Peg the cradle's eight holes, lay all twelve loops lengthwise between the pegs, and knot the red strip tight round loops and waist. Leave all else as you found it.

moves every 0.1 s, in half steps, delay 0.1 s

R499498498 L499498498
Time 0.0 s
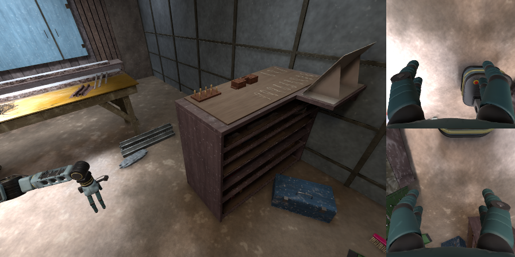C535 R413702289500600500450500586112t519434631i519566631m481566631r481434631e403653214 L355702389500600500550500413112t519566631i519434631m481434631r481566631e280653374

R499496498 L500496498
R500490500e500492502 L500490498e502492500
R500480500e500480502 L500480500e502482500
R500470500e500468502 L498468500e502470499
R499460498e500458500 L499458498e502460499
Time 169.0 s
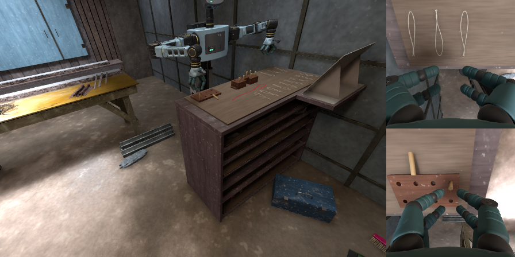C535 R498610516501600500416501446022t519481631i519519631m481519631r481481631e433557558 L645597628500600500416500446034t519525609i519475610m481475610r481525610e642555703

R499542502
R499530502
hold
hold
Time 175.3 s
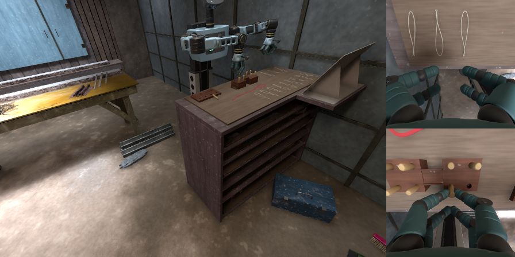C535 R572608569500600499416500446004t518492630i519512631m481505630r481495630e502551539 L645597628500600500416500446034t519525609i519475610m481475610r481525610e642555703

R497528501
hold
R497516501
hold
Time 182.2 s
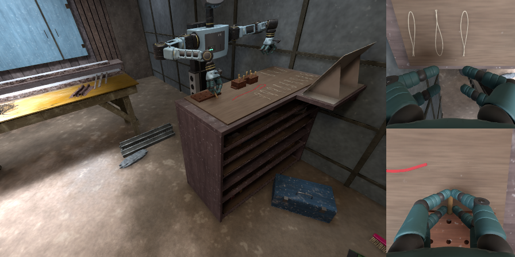C535 R527617513518595475418500443000t518494631i519507630m481510631r481486631e445556548 L645597628500600500416500446034t519525609i519475610m481475610r481525610e642554703

R507496493534500524500
R505498492534500524500
R505498492536500525500e575490472
R505500492536500525500
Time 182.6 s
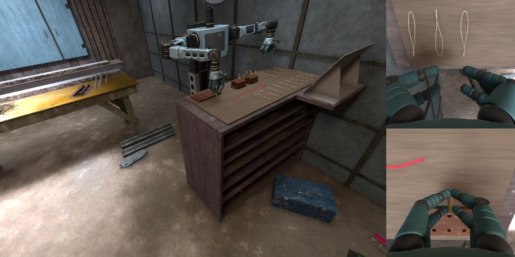C535 R528616511503600496418500443000t518494631i519507630m481510631r481486631e456555542 L645597628500600500416500446034t519525609i519475610m481475610r481525610e642554703

R505500492534500524500
R504500493534500524500
R504504493534500524500
R504504493534500524500
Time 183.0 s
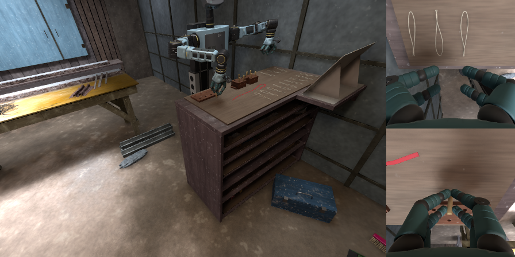C535 R529616510488598518418500443000t518494631i519507630m481510631r481486631e469555538 L645597628500600500416500446034t519525609i519475610m481475610r481525610e642555703

R503506495533500523500
R502502497522500517500
hold
hold
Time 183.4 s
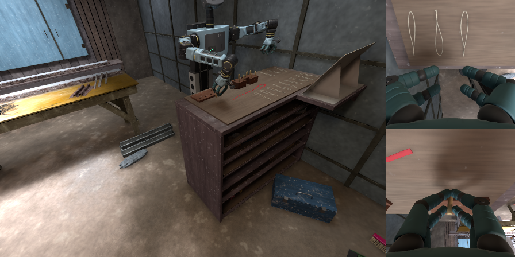C535 R530617509475589537418501443000t518494631i519507630m481510631r481486631e484557537 L645597628500600500416500446034t519525609i519475610m481475610r481525610e642555703

hold
hold
R497500501
R497504501499502497500
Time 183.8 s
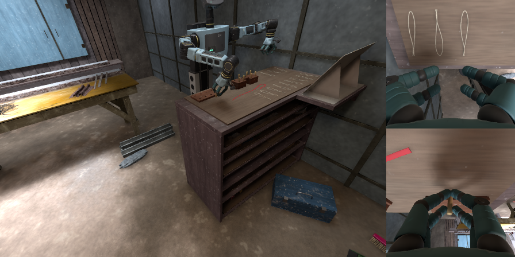C535 R530617510474589538418500443000t518494631i519507630m481510631r481486631e485557537 L645597628500600500416500446034t519525609i519475610m481475610r481525610e642555703

R497508501497504491500
R496512502497504486500
R496514502
R496514502
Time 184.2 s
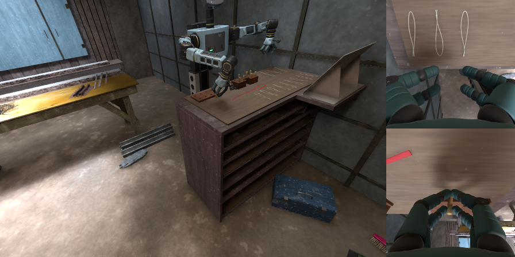C535 R530618509478590537417503444000t518494631i519507630m481510631r481486631e483558537 L645597628500600500416500446034t519525609i519475610m481475610r481525610e642555703

R499508502498500499500
R499504502498500499500t500501499i500498499m500496498r500505498
R499500502t500496500i500503500m500501499r500501499
Rt500490501i500509501m500507500r500497500
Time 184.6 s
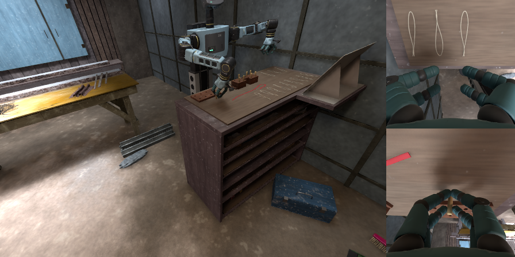C535 R530620509480591537417504444000t518494631i519507630m481510631r481486631e481558537 L645597628500600500416500446034t519525609i519475610m481475610r481525610e642555703

Rt500488500i500511500m500508500r500495500
Rt500491500i500509500m500508500r500495500
Ri500505500m500504500
hold
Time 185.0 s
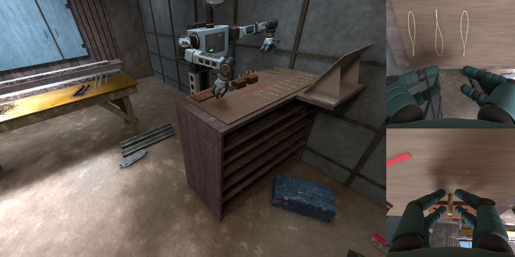C535 R530620509480591537417504445018t518482631i519517631m481517631r481483631e481558537 L645597628500600500416500446034t519525609i519475610m481475610r481525610e642555703

hold
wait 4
R499492502
R499480502
R499470502
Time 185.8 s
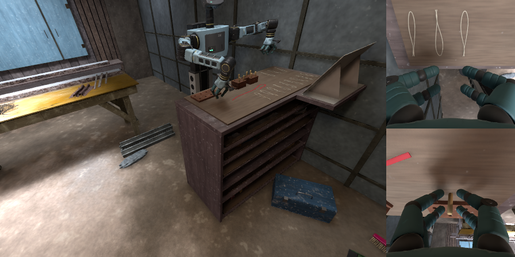C535 R530620509480591537417504445022t518481631i519518631m481519631r481481631e481558537 L645597628500600500416500446034t519525609i519475610m481475610r481525610e642555703

R497464501
R495466504495500497500
R490474512485502493500
R484482521477502488500
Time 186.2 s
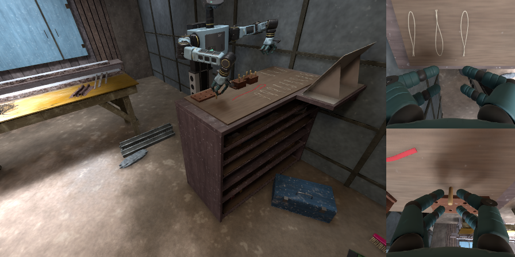C535 R530614509481592535417504444022t518481631i519518631m481519631r481481631e480556537 L645597628500600500416500446034t519525609i519475610m481475610r481525610e642555703

R481484526472502484500
R482486529470502483500
R482486529469502482500
R483488527470502483500
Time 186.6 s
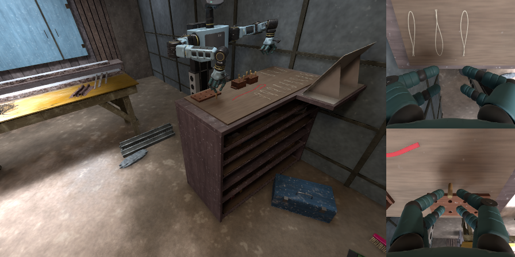C535 R527612513490598519417502445022t518481631i519518631m481519631r481481631e467554539 L645597628500600500416500446034t519525609i519475610m481475610r481525610e642555703

R483488527470502483500
R485490524475502487500
R490492515484500492500
hold
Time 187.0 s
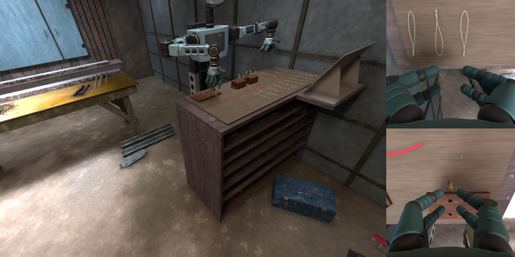C535 R525610517499600501416500446022t518481631i519518631m481519631r481481631e454553543 L645597628500600500416500446034t519525609i519475610m481475610r481525610e642555703

hold
hold
hold
R498514503
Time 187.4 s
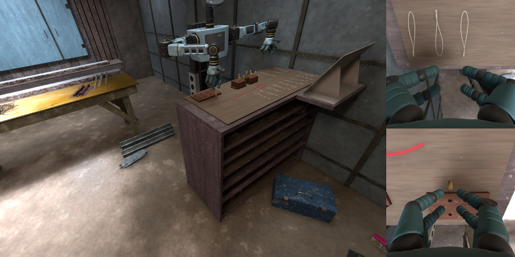C535 R525610517500600500416500445022t518481631i519518631m481519631r481481631e452553544 L645597628500600500416500446034t519525609i519475610m481475610r481525610e642555703

R501528503
R501540503e504506498
R499542502e504504498
R499530502
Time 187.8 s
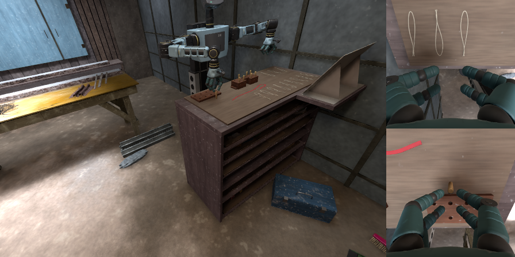C535 R525615518500600500416500445022t518481631i519518631m481519631r481481631e453554543 L645597628500600500416500446034t519525609i519475610m481475610r481525610e642555703

hold
hold
R497500501t500504500i500496500m500496500r500505500
hold
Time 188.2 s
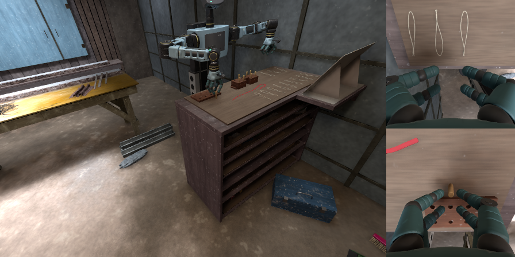C535 R525617518500600500416500445021t518481631i519518631m481519631r481481631e453554543 L645597628500600500416500446034t519525609i519475610m481475610r481525610e642555703

Rt500504500i500495500m500496500
Rt500504500i500496500m500496500r500505500
Rt500504500i500496500m500496500r500505500
Rt500504500i500496500m500496500
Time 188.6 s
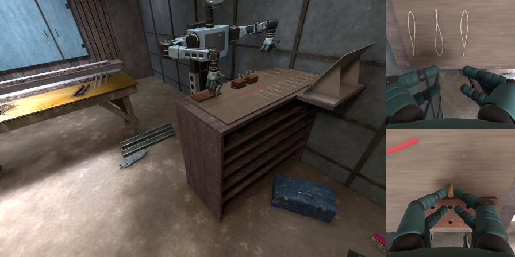C535 R525618518500600500416500445011t518486631i519513631m481514631r481487631e453555543 L645597628500600500416500446034t519525609i519475610m481475610r481525610e642555703

Rt500500501i500500501m500496500r500505500
Rt500499500m500496500r500505500
Ri500500499m500496500r500505500
Ri500500499m500496500r500504500
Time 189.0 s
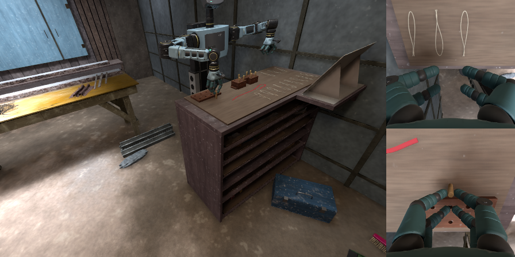C535 R525618518500600500416500445011t518487631i519513632m481509631r481492631e453555543 L645597628500600500416500446034t519525609i519475610m481475610r481525610e642555703

Rm500496500
Rt500502499i500497499m500498499r500502499
Rt500506498i500490497m500493497r500509496
Rt500510496i500485494m500487493r500514492
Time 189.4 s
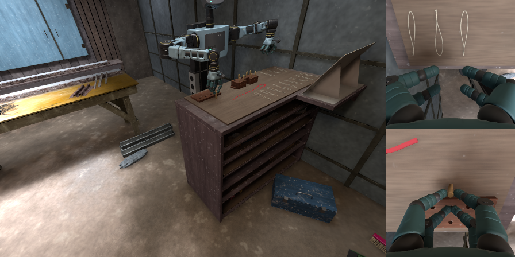C535 R525618518500600500416500445009t518487631i519512631m481508631r481494631e453555543 L645597628500600500416500446034t519525609i519475610m481475610r481525610e642555703

Rt500511496i500484493m500485492r500516492
Rr500515492
R499494502
R499472502t500509496
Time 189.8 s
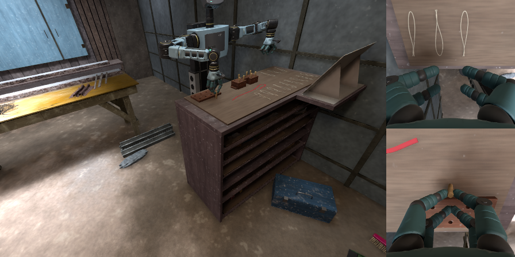C535 R525618518500600500416500445006t518489630i519511631m481507630r481496630e453555543 L645597628500600500416500446034t519525609i519475610m481475610r481525610e642555703

R500446504
R503434509
R510434521
R529446547
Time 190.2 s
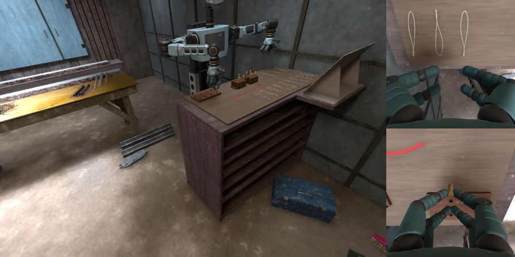C535 R525609518500600500416500445006t518489630i519511631m481506630r481496630e453553544 L645597628500600500416500446034t519525609i519475610m481475610r481525610e642555703

R548458574
R563470595
R569476604e552480481
R571478608e567476481
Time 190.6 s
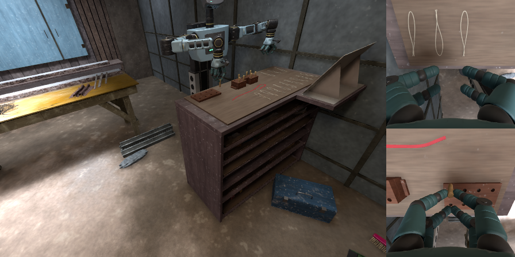C535 R534602531500600500416500445006t518489630i519511631m481506630r481496630e457550542 L645597628500600500416500446034t519525609i519475610m481475610r481525610e642555703

R571480608e576476482
R574482607e582476484
R578488600
R581502585
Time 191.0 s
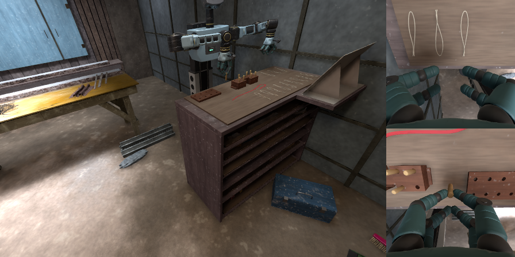C535 R547598549499600499416499445006t518489630i519511631m481506630r481496630e469546539 L645597628500600500416500446034t519525609i519475610m481475610r481525610e642555703

R580514571
R571526553
R553530539
R531522522
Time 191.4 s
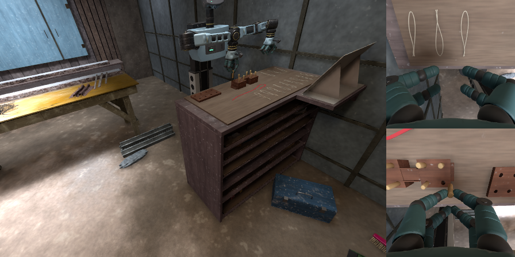C535 R560601561499600500416499445006t518489630i519511631m481506630r481496630e486545538 L645597628500600500416500446034t519525609i519475610m481475610r481525610e642555703

hold
hold
hold
R497500501
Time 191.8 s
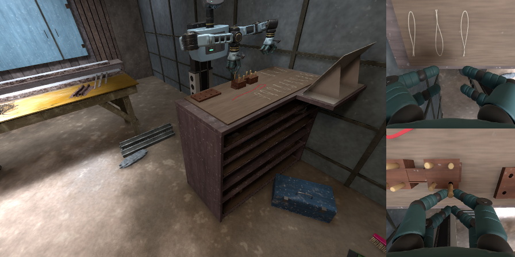C535 R563603563500600500416500445006t518489630i519511631m481506630r481496630e491546538 L645597628500600500416500446034t519525609i519475610m481475610r481525610e642555703

hold
R497506501
R497510501
R497514501
R497514501
